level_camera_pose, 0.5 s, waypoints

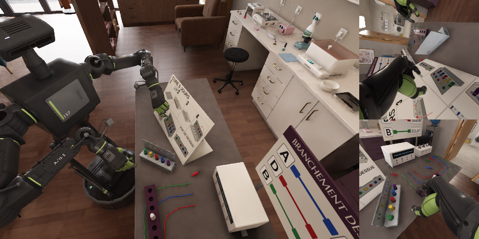R -208 688 346, 39 87 30, 62 0 -79, 25, tips 15 20 125, 15 74 125, 7 44 74, -10 40 66, -22 39 59. L -71 664 618, 57 82 -4, 9 -1 100, 24, tips 15 -20 124, 15 -74 126, 7 -43 74, -10 -40 66, -21 -39 59. Base. Camera 842, 0 76 65, 100 0 0
R448672337539587530562500421025t500500500i500500500m500500500r500500500l500500500 L482666404557582496509499600024t500500500i500500500m500500500r500500500l500500500 B500500500

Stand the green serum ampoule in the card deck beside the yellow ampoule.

R448672336539587530562500421024t500500499m500500499 L482666404557582495510499599024m500500499
